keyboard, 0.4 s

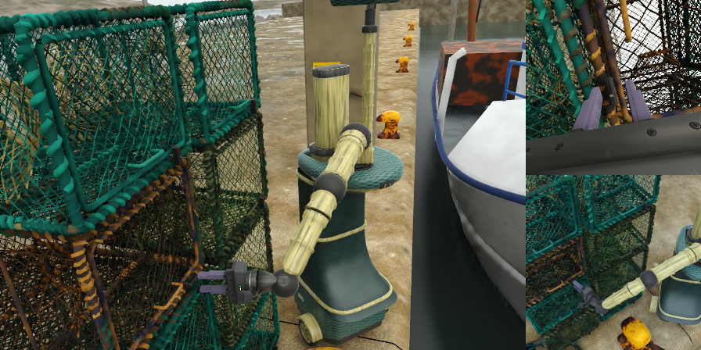R -216 699 907, -99 1 12, -1 -100 1, 34. Camera 1478, -3 40 92, 100 8 0

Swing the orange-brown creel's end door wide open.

> a3 r17 s34 k1 q15 l2
